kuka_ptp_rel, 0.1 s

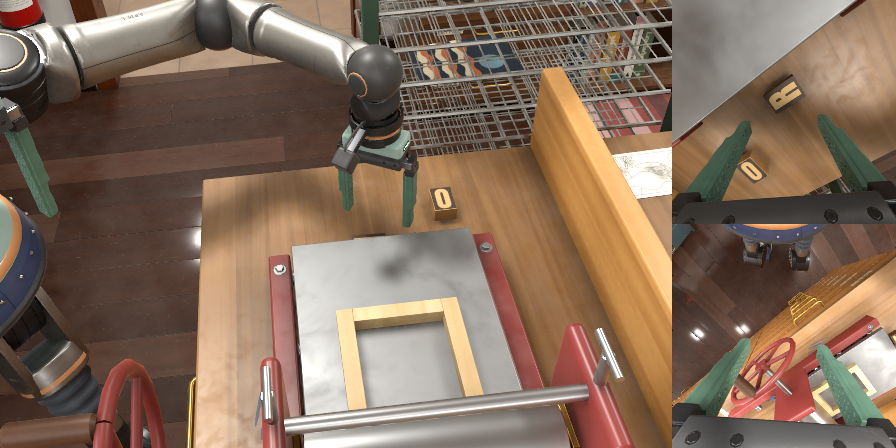R joints 141 -2 -101 70 -38 97 -110, 342 58 347, 0 0 -100, 0 100 0, 80. L joints 69 77 -64 84 84 -95 110, 416 509 67, 0 1 -100, -97 -25 0, 80. Torso joints 350. Camera 888 -105 810, -48 53 -70, 77 63 -5

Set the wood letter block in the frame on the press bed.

L: PTP_REL {A1 -0.28, A2 0.08, A3 0.23, A4 0.81, A5 0.12, A6 0.16, A7 4.88}
